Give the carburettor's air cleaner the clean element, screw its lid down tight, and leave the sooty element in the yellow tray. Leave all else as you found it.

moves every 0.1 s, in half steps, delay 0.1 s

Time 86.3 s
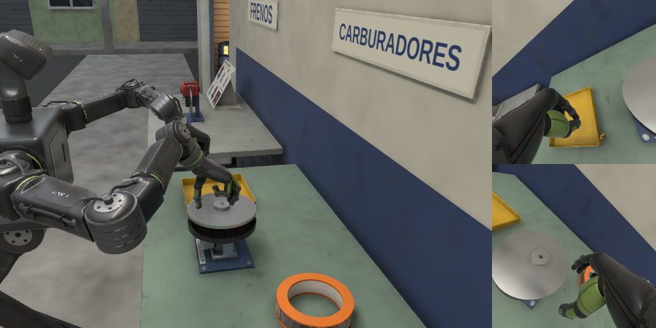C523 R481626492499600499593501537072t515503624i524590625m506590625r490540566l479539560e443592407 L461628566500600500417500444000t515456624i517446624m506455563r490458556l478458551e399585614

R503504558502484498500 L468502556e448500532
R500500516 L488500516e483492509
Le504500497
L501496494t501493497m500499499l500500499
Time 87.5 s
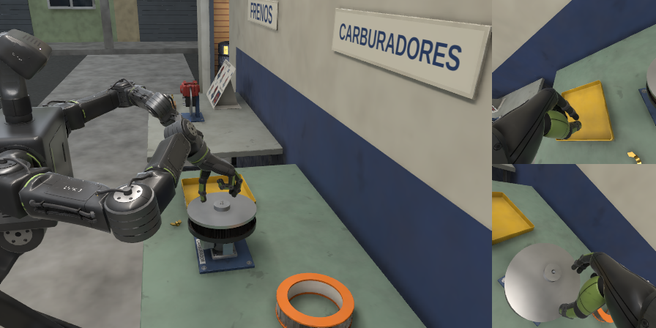C523 R482628503500600500589500546072t515503624i524590625m506590625r490540566l479539560e448593417 L455631574502600498419500441001t515465625i515440626m506456574r490460566l478461559e388587622

L467558459479498485500
L465564455477498481500
L464566453477498481500
L464566451477498483500
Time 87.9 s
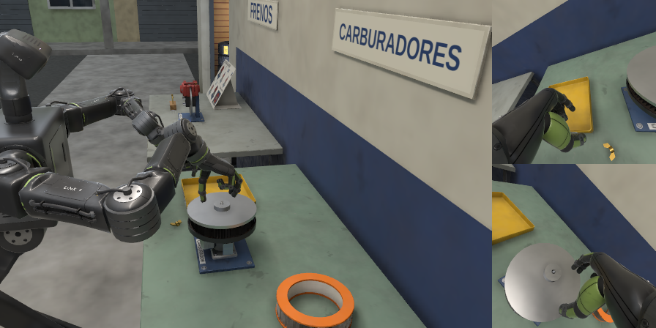C523 R482628503500600500589500546072t515503624i524590625m506590625r490540566l479539560e448593417 L449644565514597482420501440031t515485625i515421625m506457574r490460566l478461559e384596624

L464566451477498483500e484546504
L469570458477498483500e480550503
L477576469479500485500e479552497
L489574483486500490500
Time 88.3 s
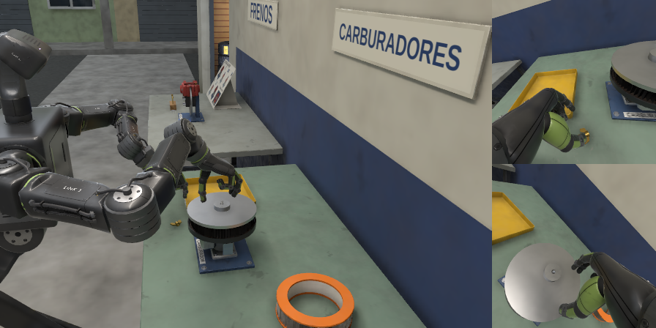C523 R482628503500600500589500546072t515503624i524590625m506590625r490540566l479539560e448593417 L442660555526591466421500439032t515486625i515421625m506457574r490460566l479461559e380607625

L502562498
L504540501
L502516502
hold
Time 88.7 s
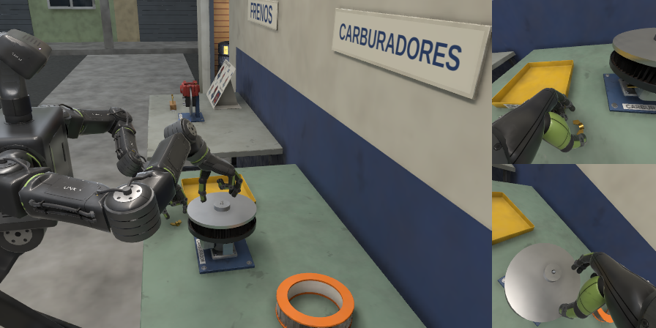C523 R482628503500600500589500546072t515503624i524590625m506590625r490540566l479539560e448593417 L442672554528588463421500439032t515486625i515421625m506457574r490460566l478461559e377615624

hold
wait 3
L499496496
L501496494
hold
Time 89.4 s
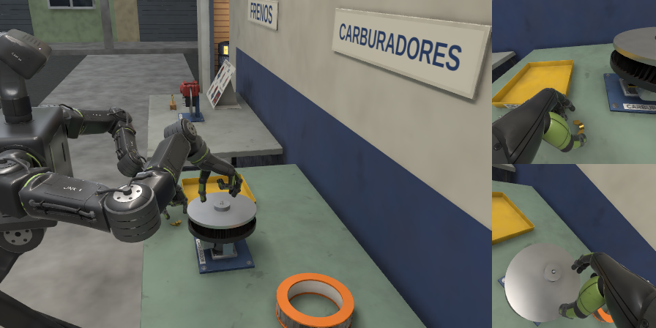C523 R482628503500600500589500546072t515503624i524590625m506590625r490540566l479539560e448593417 L443672554529588463421500439032t515486625i515421625m506457574r490460566l478461559e378615624

hold
hold
L498510498
L498522498
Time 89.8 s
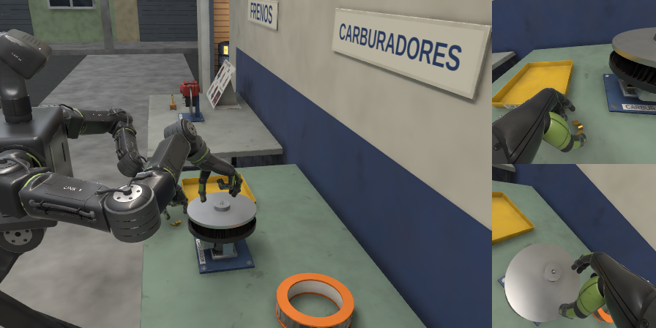C523 R482628503500600500589500546072t515503624i524590625m506590625r490540566l479539560e448593417 L443672553529588463421500439032t515486625i515421625m506457574r490460566l478461559e378615624

L495524497500498500500
L497522496
L498512498
L498502500
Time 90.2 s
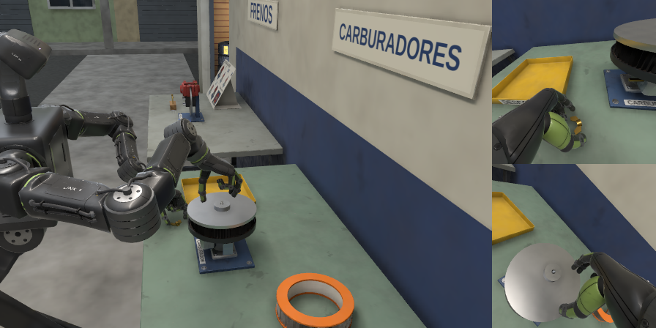C523 R482628503500600500589500546072t515503624i524590625m506590625r490540566l479539560e448593417 L443677553529588463422500438032t515486625i515421625m506457574r490460566l478461559e378618623

L498498500
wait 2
L498502498
L498508498
L500510498
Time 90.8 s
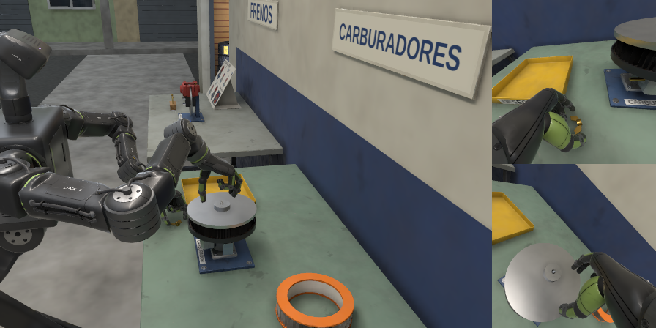C523 R482628503500600500589500546072t515503624i524590625m506590625r490540566l479539560e448593417 L443678553529588463422500438032t515486625i515421625m506457574r490460566l478461559e378619623

L500510500
L498510500e504498499
L498498498e500500500
hold
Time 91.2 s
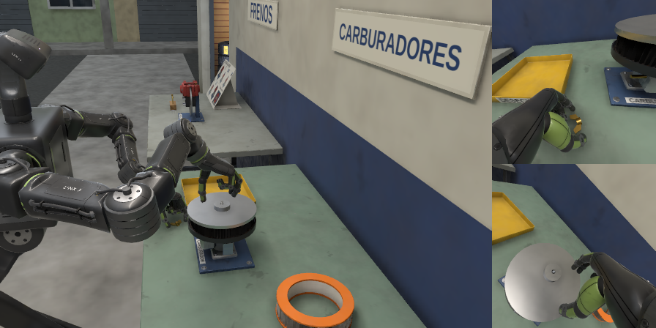C523 R482628503500600500589500546072t515503624i524590625m506590625r490540566l479539560e448593417 L443679553529588463422500438032t515486625i515421625m506457574r490460566l478461559e378619623

hold
hold
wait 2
Lt500493499i500505500
Lt500493500
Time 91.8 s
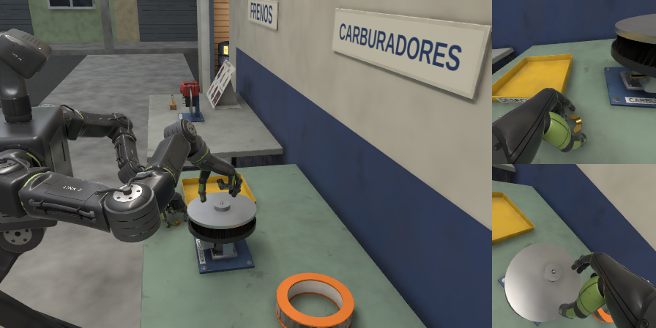C523 R482628503500600500589500546072t515503624i524590625m506590625r490540566l479539560e448593417 L443679553529588463422500438032t515486625i515421625m506457574r490460566l478461559e378619622

L498498500i500505500
Lt500496500i500505500
Lt500496500i500505500
Lt500496500i500505500
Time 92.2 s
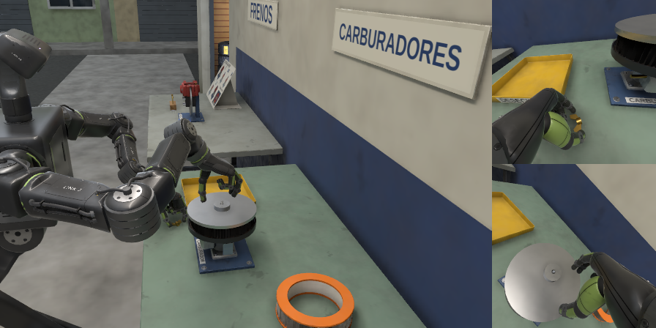C523 R482628503500600500589500546072t515503624i524590625m506590625r490540566l479539560e448593417 L443679553529588463422500438023t515479625i515426625m506457574r490460566l478461559e378619623

Lt500496500i500505500
Lt500499500i500502500
Lt500494499i501505499m500500499r500500498l500500499
Lt500491498i501508498m500500497r500500497l501500497
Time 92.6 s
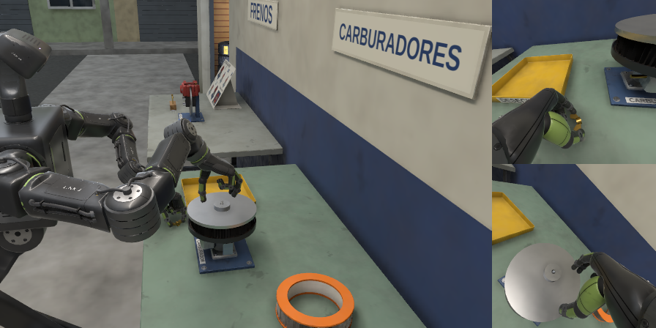C523 R482628503500600500589500546072t515503624i524590625m506590625r490540566l479539560e448593417 L443679553529588463422500438019t515477625i515429626m506457574r490460566l478461559e378619623

hold
Lt500490498i500509498m500500497r500500497
Li501509498m500500497r500500497l501500498
Lm500500497l500500498
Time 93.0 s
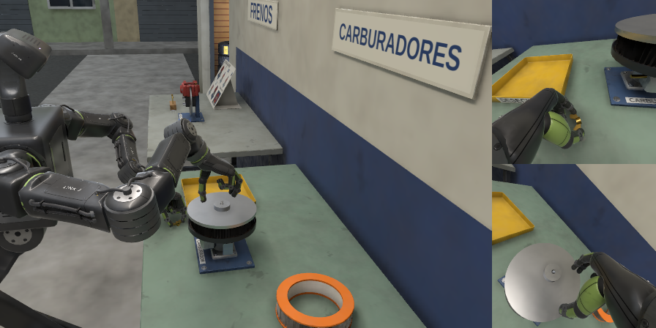C523 R482628503500600500589500546072t515503624i524590625m506590625r490540566l479539560e448593417 L443679553529588463422500438018t515476624i515430625m506457571r490460563l479461557e378619623

Lm500500497r500500497l500500498
Lt501490498m500500497r500500497l500500498
hold
Lm500500497r500499497l500499498
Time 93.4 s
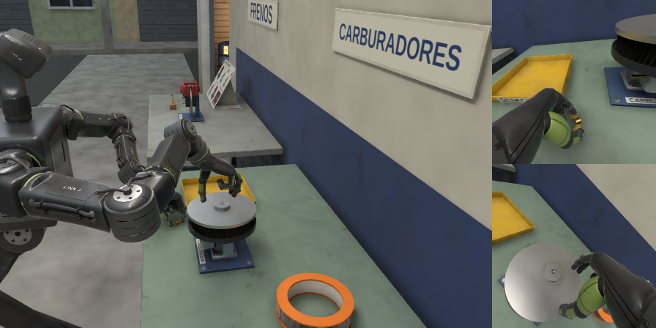C523 R482628503500600500589500546072t515503624i524590625m506590625r490540566l479539560e448593417 L443679553529588463422500438017t515476625i516431625m507456567r490460560l479461554e378619623

L498500498
hold
Lm500499498r500499499l500499499
Lt501489497i501510498l500499499
Lr500499499
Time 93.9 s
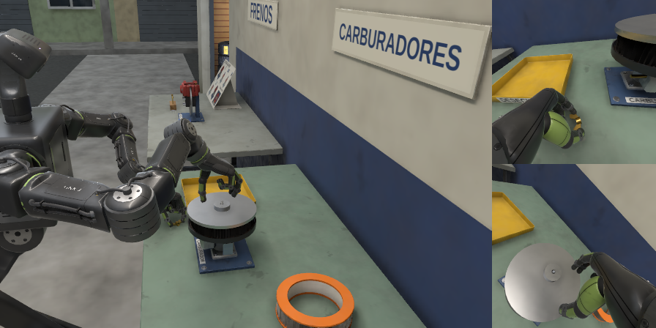C523 R482628503500600500589500546072t515503624i524590625m506590625r490540566l479539560e448593417 L443679553529588463422500438018t516476624i516430625m507456564r490459557l478459552e378619623

L500492498507502503500m500499499r500499499l500499499
L501478494518504509500t500490498
L501474492524512512500
L503480493524522510500t500493499r499499499
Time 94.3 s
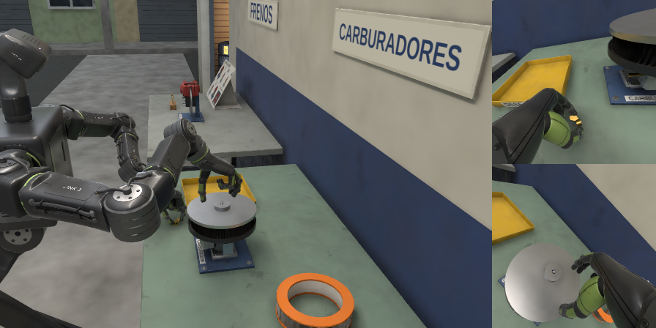C523 R482628503500600500589500546072t515503624i524590625m506590625r490540566l479539560e448593417 L443677553524592470420501440013t515472623i516434624m507455562r490458556l478458551e381619622

L501488494521528507500t501495499i500503499r499499500
L499492494521530505500t501498500i500501500m500501502r500500501l501501501
L499492494521530505500m500501503r500500503l501501502e518478497
L501492492521530505500i500501500m500501504r500501503l501501503e518478499
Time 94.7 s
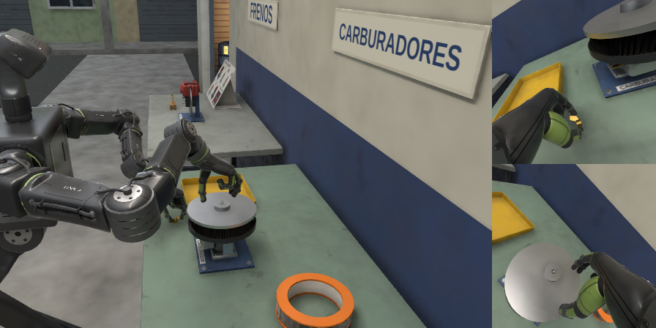C523 R482628503500600500589500546072t515503624i524590625m506590625r490540566l479539560e448593417 L443675552514597482409505459013t515472624i516434625m507455563r490458556l478458551e385615621

L501492492519530505500t500497500i500503500e516482496
L499494494519530505500m500500502r500501502e516478496
L499494494521530505500r500500501l500501501
L499494492521530505500t500496499i500504499m500500501
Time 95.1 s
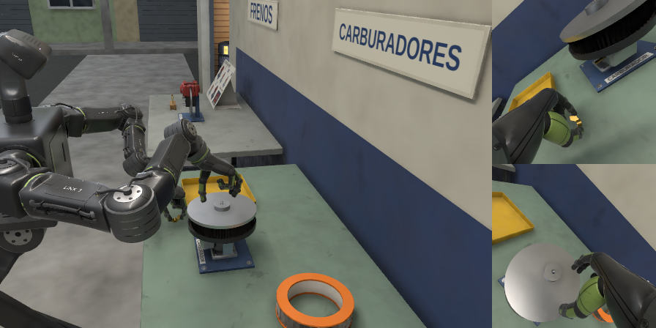C523 R482628503500600500589500546072t515503624i524590625m506590625r490540566l479539560e448593417 L443674551507600495402506482012t515472624i516434625m507456567r490459560l479459554e389610620

L499494492521530505500t500495499
L499494492519530505500
L499496492519530505500
L499498492521530505500
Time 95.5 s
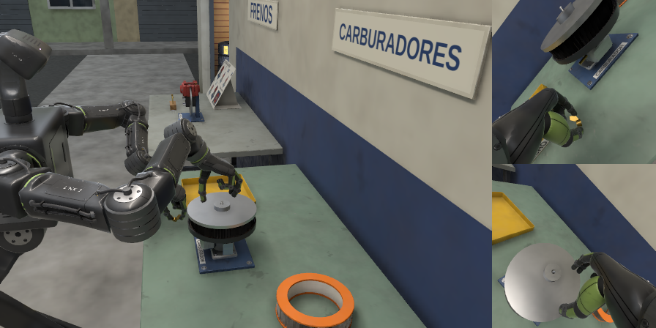C523 R482628503500600500589500546072t515503624i524590625m506590625r490540566l479539560e448593417 L443673550504599510400503505012t515472624i515434625m507456567r490459560l478460554e393606618

L497498492520528501500
L495498493521528493500e517488489
L495500493522526488500
L495502493522526486500
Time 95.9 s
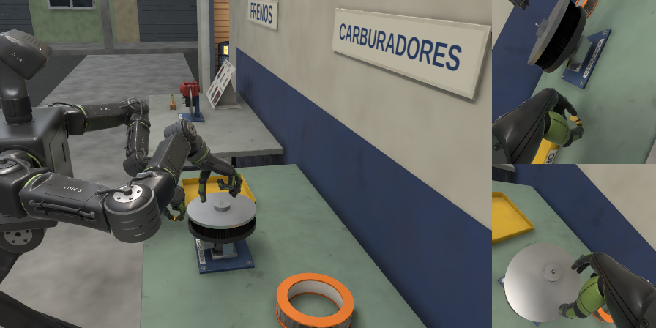C523 R482628503500600500589500546072t515503624i524590625m506590625r490540566l479539560e448593417 L443673549510596525404503527012t515472624i515434625m507456567r490459560l478460554e397603616

L495502493522526486500
L493504493522526486500
L493504493522526486500
L493506493522526484500
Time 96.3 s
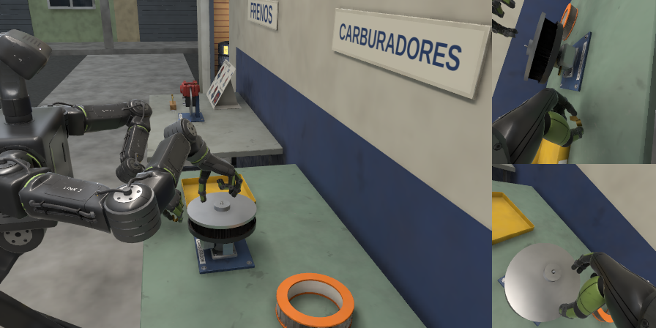C523 R482628503500600500589500546072t515503624i524590625m506590625r490540566l479539560e448593417 L442674548525589538412506546012t515472624i515434625m507456567r490459560l478460554e400604613

L493506495522526484500e512502488
L493506495522526486500
L495506495522524486500e507512491
L493508495522524486500e490532502
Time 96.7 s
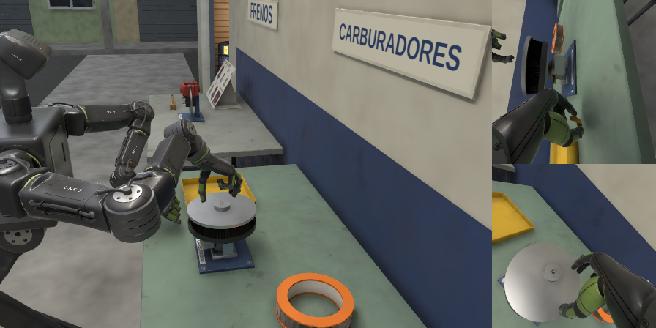C523 R482628503500600500589500546072t515503624i524590625m506590625r490540566l479539560e448593417 L442675547543578545423506564012t515472624i515434625m507456567r490459560l478460554e402605611

L493506495522526486500e479538509
L493506497520526487500e477532510
L495504497517518491500e485522508
hold
